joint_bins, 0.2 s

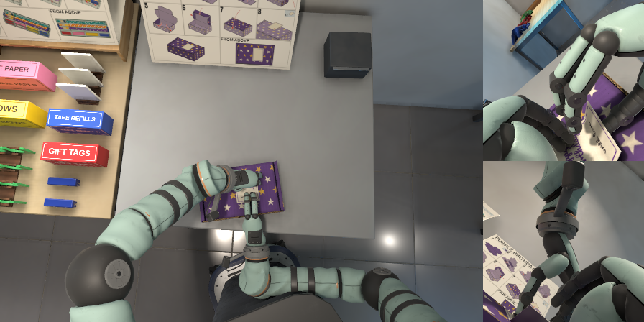R joints 15 13 -67 90 -51 -108 137, 405 -66 874, 86 -23 -46, 41 -21 89, 20, tips 12 20 105, 18 52 105, 4 53 105. L joints 98 14 -126 71 -5 25 84, 444 -75 856, 0 0 -100, 9 100 0, 23, tips 14 -21 104, 17 -56 105, 3 -56 105. Torso joints 306. Base. Camera 347 -28 1745, 18 -6 -98, -35 -94 0

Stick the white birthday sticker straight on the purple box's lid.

128 128 128 128 128 128 128 56 128 128 128 128 128 128 128 128 128 127 128 128 126 128 129 127 70 127 128 128 129 127 128 129 128 129 128 128 128 128
